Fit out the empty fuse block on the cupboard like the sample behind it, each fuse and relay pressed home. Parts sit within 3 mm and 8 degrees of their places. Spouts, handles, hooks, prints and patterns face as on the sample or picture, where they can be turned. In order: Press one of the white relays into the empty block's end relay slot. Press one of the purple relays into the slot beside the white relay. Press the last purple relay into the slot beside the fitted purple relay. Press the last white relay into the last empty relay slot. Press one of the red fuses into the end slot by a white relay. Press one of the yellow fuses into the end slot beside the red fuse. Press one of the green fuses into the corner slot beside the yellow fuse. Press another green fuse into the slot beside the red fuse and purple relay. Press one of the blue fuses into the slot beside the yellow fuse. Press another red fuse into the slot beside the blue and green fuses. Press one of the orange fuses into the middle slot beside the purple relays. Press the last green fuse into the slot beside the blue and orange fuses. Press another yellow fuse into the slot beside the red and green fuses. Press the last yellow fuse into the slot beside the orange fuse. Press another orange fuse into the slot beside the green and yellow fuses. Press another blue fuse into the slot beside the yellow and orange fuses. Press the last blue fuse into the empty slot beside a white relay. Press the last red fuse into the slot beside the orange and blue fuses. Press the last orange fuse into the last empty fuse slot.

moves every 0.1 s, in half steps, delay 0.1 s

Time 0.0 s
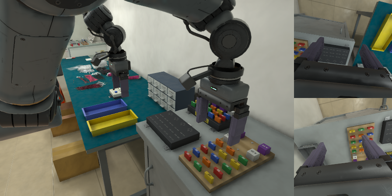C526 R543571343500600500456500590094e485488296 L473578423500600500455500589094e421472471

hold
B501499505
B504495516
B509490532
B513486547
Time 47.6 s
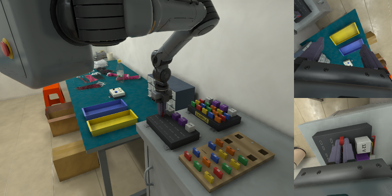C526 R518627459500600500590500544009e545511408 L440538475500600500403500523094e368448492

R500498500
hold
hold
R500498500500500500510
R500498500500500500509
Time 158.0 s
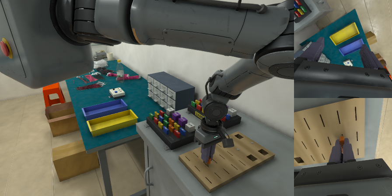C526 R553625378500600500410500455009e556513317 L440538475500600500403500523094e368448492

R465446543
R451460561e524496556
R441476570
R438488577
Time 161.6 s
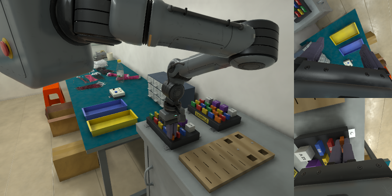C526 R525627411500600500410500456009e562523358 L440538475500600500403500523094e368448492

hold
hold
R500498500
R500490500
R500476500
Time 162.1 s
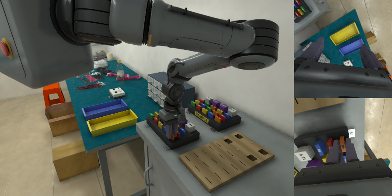C526 R525626411500600500410500455018e563523358 L440538475500600500403500523094e368448492

R500456500
R498436500
R491420498e507458496
R480414494e508436508
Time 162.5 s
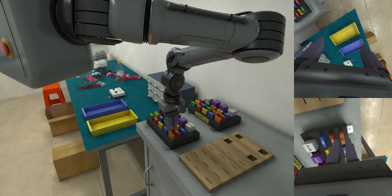C526 R524615411500600500410500456018e563519357 L440538475500600500403500523094e368448492

R467418491e506422523
R460428489e500428527 Le498500500
R462446488e498442525
R469462491
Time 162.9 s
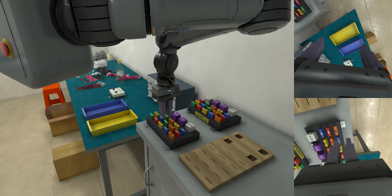C526 R516597409500600500410500456018e564501361 L440538475500600500403500523094e368448492

R478476495
R487488497
R494494499
hold
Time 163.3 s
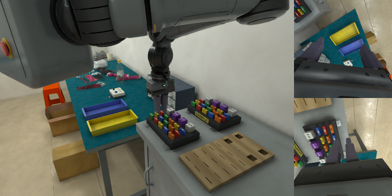C526 R513593408500600500410500456018e564499363 L440538475500600500403500523094e368448492

hold
hold
hold
hold
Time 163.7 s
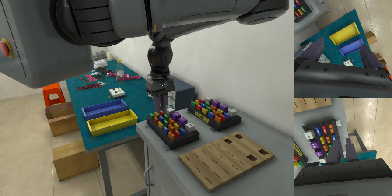C526 R513593408500600500410500455018e564499363 L440538475500600500403500523094e368448492

hold
hold
hold
hold
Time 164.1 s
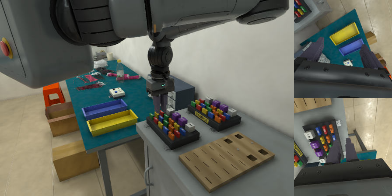C526 R513593408500600500410500456018e564499363 L440538475500600500403500523094e368448492

done
